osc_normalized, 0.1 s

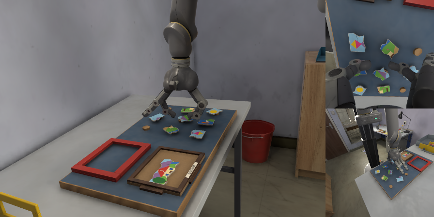R 554 89 828, 4 4 -100, 96 29 5, 42, tips 0 -34 158, 30 123 159, 0 32 160, -30 124 157. Base. Camera 37 768 1182, 62 -70 -35, -77 -63 -9

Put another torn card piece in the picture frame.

[0.046, -0.090, -0.012, -0.009, -0.004, 0.265, 0.44, 0.000, 0.000, 0.000, 0.000, 0.000, 0.000, 0.000, 0.000, 0.000, 0.000, 0.000, 0.000, 0.000, 0.000, 0.000]
